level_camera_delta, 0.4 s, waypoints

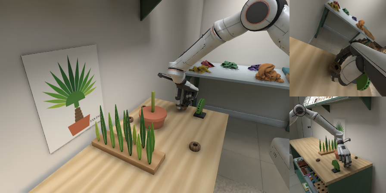R 233 479 945, 0 100 1, 70 0 72, 47, tips 22 32 176, 34 101 178, 9 101 178, -14 59 81, -31 59 73. Base. Camera 1315, 0 40 91, 100 1 0

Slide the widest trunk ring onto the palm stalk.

R457429472500494499485t501513497i499492498m500493498r500501499l501500500
